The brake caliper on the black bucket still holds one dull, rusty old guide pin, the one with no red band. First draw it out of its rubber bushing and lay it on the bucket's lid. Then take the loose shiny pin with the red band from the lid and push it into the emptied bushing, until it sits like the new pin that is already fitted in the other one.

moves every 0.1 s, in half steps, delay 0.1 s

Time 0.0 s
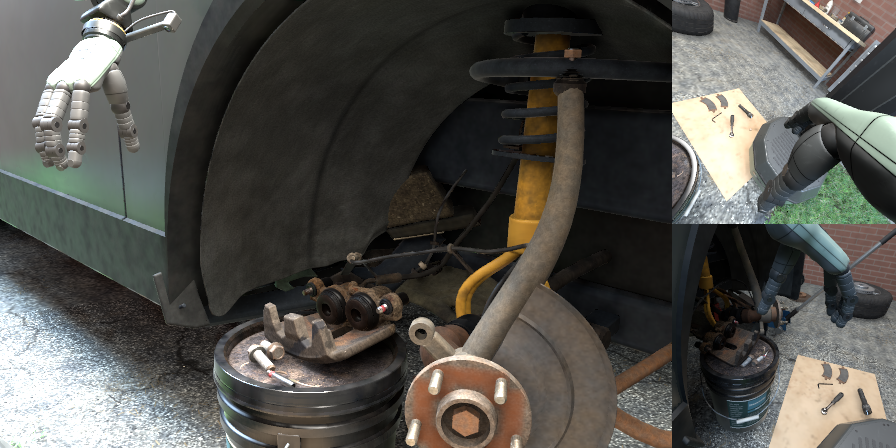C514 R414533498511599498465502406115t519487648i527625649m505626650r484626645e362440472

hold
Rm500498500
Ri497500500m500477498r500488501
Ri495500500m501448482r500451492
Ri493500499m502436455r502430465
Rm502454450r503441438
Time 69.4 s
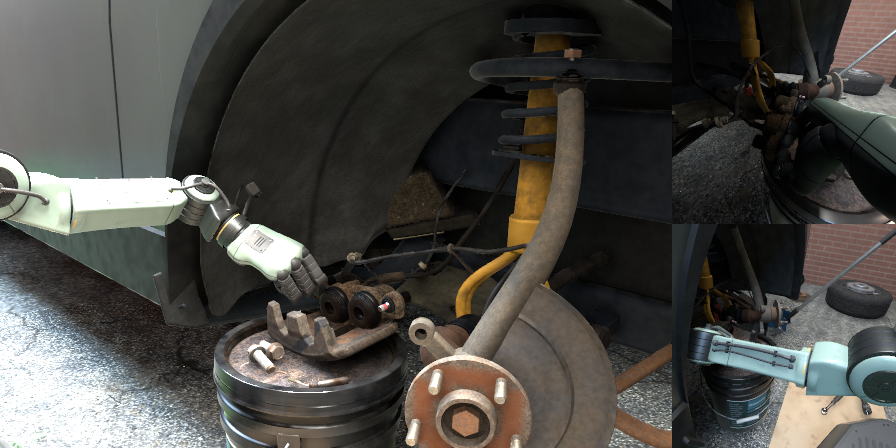C514 R489602534548584527565487425000t522546628i525568630m508553579r487549570e377543482

R500508500496498505500m500501498r500502498
R497508497495500507500
R493510495497500508500
R494510493497500508500
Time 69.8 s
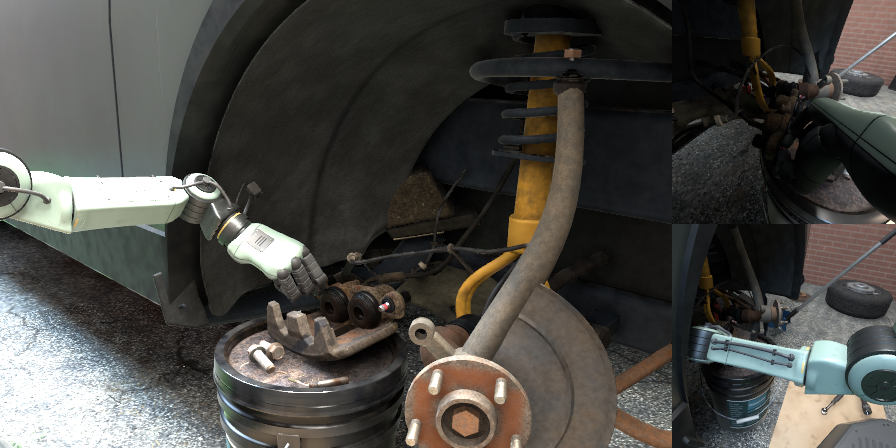C514 R489603534546585525566487426000t523546628i525568630m508554576r487551568e378543483

R491510490
hold
hold
R494508493
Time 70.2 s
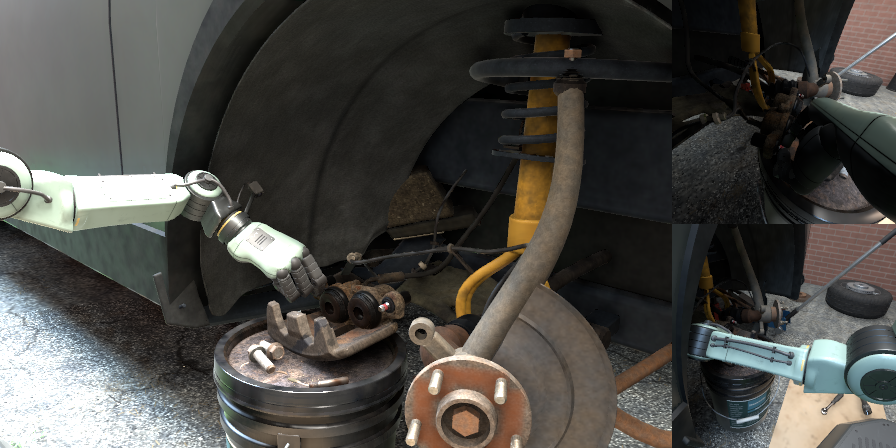C514 R488603534543587525566488426000t523546628i525568630m508554576r487552567e378543483

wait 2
R497506497
R502504501
R503504503
R505502504
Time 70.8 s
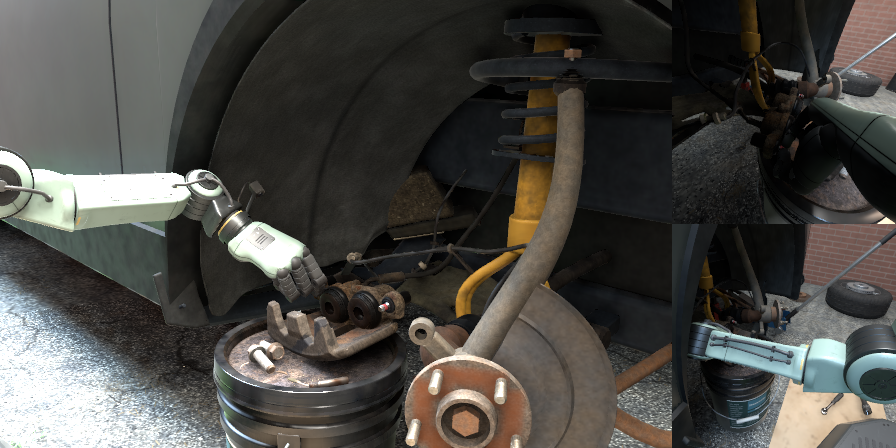C514 R488603534543587524566488426000t523546628i525568630m508554576r487552567e378542483

hold
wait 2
R502502501t501508496i502492496
R500502500t500499500i500499500
Ri500501500
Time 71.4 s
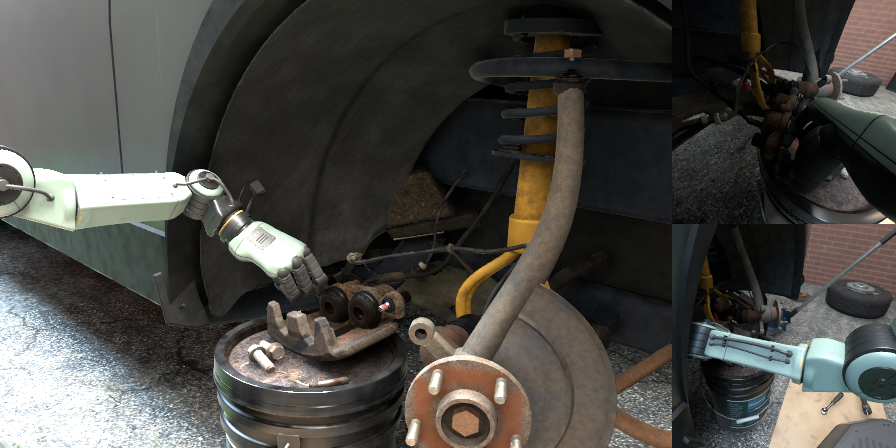C514 R488603534543587524566488426000t523546628i525568630m508554576r487552567e379542483

R498500499t500499500
R495500496t500499500i500501500
R491500490501500503500t500499500i500501500
R485498484504498508500t500497500i499503500
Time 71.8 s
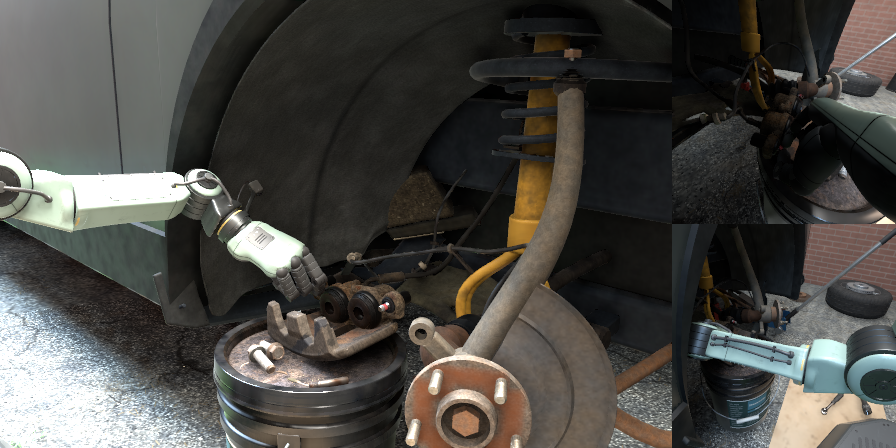C514 R488602534543587524566488426000t523544628i525569630m508554576r487552567e378543483

R480498478509498512500m500500501r500499501
R479490475512500513500m500499506r500498505
R480484478511498510500t500499500m500498509r500497507
R490488488506498507500m500498509r500498508
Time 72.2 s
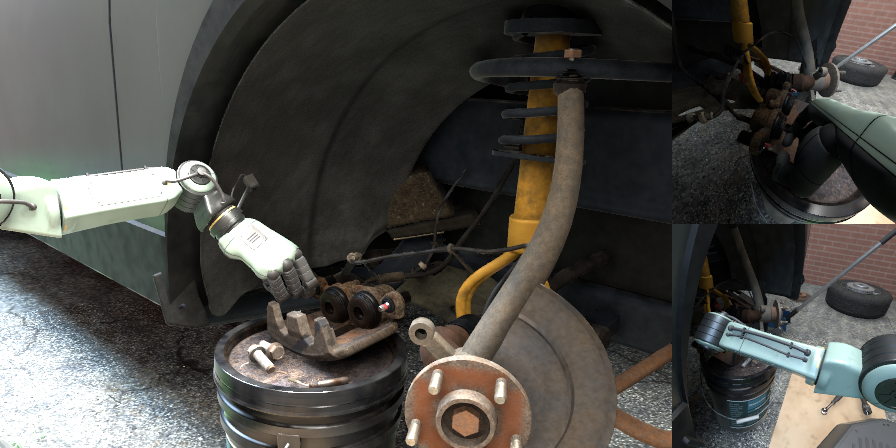C514 R483601529536588531567499426002t523542628i524572630m508553579r487550570e374546477

R498498495503500503500m500500507r500499507
Rm500500503
Rt500499500m500500503r500500503
R500498500t500498500i500502500m500500502
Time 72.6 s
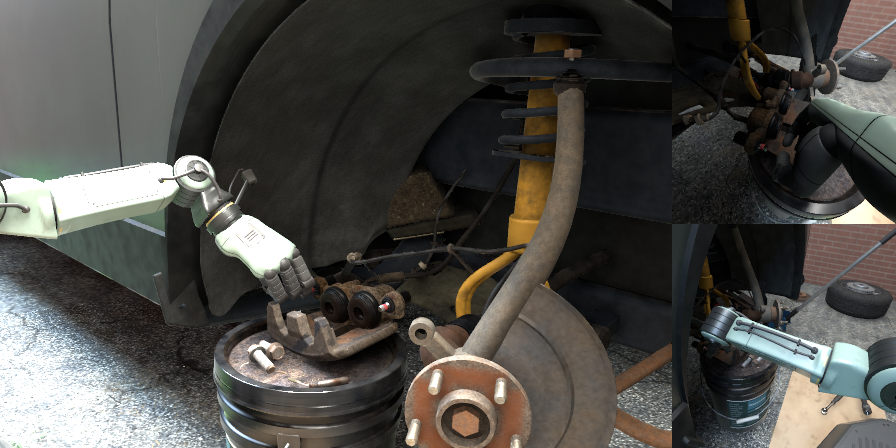C514 R482600528534588533567502426002t523541628i524572630m508552587r487548578e373547475

R496486492504500506500t499494500i499505500
R493472485512500513500t500491502i499508500
R488460474517500519500t500489502i499510500
R483454464516500521500t500491500i499509500
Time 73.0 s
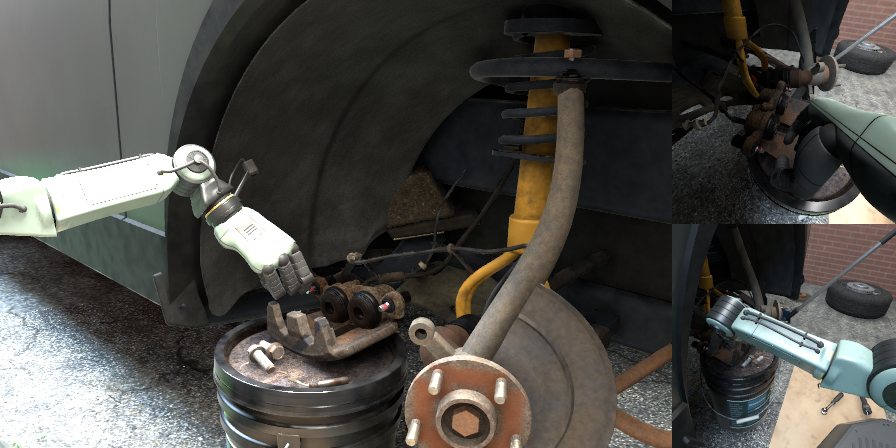C514 R481597527530588537567508426010t522536629i523577630m508552589r487548580e372547473

R474448448510500514500
R467444434502498507500
R465448434499498504500
R466456436497500503500
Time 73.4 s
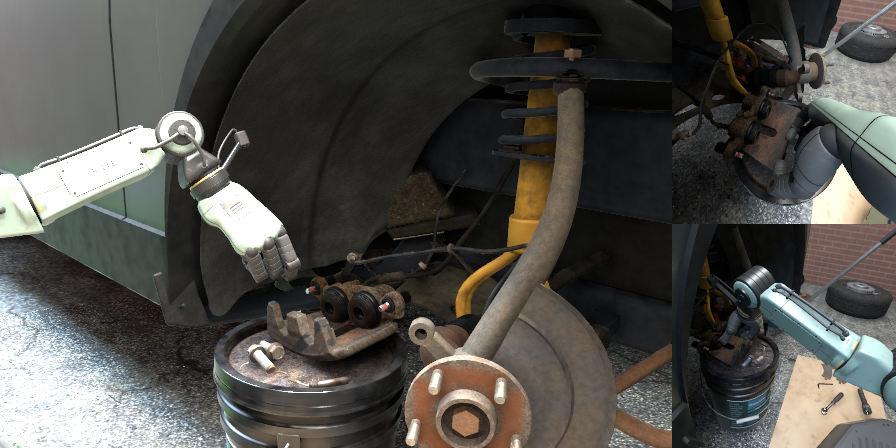C514 R473583514520588544566521428023t522527629i522586630m508552589r487548580e368550466

R472466447497500503500
R481476463
R490488479
hold
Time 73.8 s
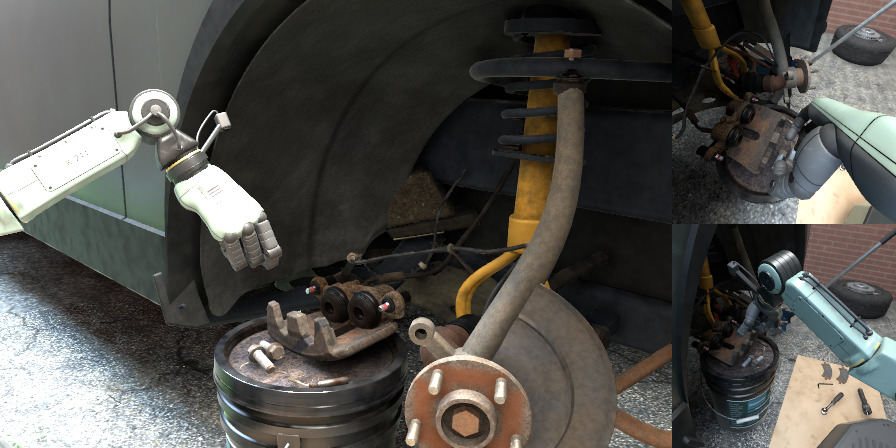C514 R468576504519588543566521428023t522527629i522586630m508552589r487548580e363552461

hold
hold
hold
hold
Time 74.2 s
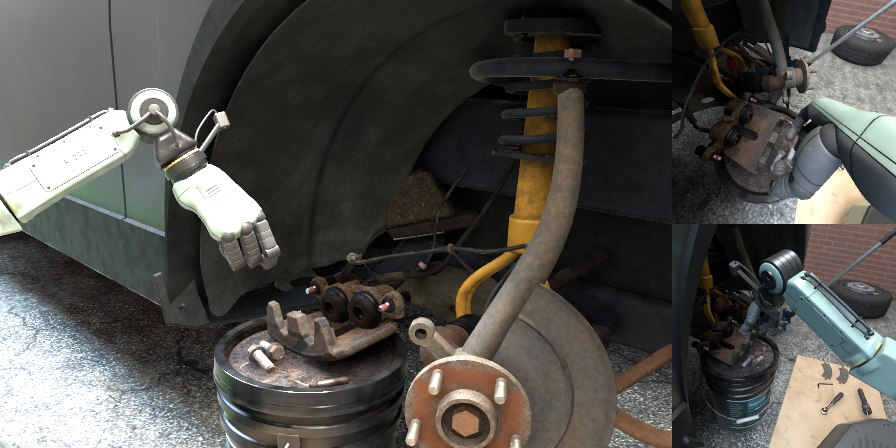C514 R467577504519588543566521428023t522527629i522586630m508552589r487548580e363552461

hold
hold
hold
hold
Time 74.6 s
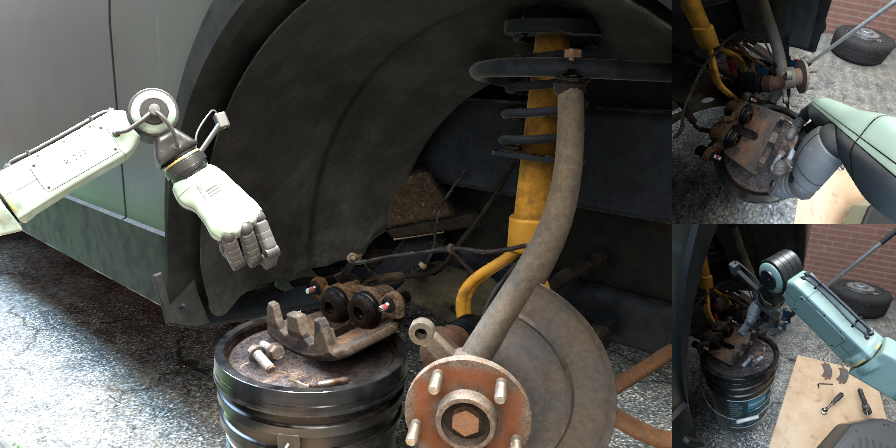C514 R467577504519588543566521428023t522527629i522586630m508552589r487548580e363552461

hold
hold
hold
hold
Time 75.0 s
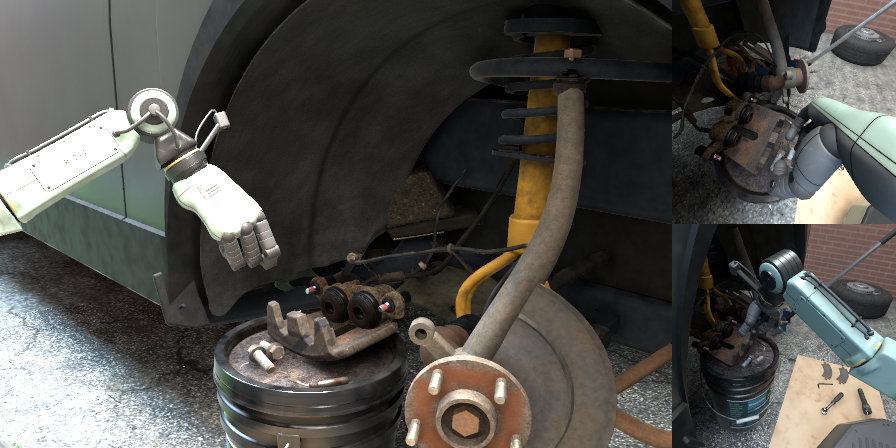C514 R467577504519588543566521428023t522527629i522586630m508552589r487548580e363552461

done
